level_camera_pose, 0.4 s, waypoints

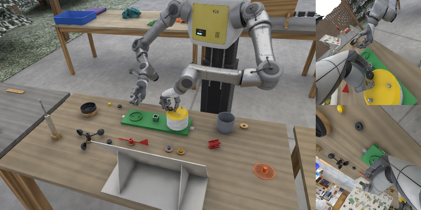R -196 718 1051, -30 -16 -94, -3 99 -16, 19, tips 16 33 134, 26 68 136, 6 69 135, -11 43 71. L 18 725 953, 3 100 0, 90 -3 -44, 27, tips 15 -29 134, 26 -72 135, 7 -71 135, -11 -46 61. Base. Camera 847, -4 59 81, 100 7 0
R451679513470484406497599484019t500500500i500500500m500500500r500500500 L504681488503600500590497456027t500500500i500500500m500500500r500500500 B500500500

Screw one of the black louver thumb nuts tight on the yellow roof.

Rm500500499r500500499 L504681489500600501590499544019t501496501i500505500m500504500r500503510
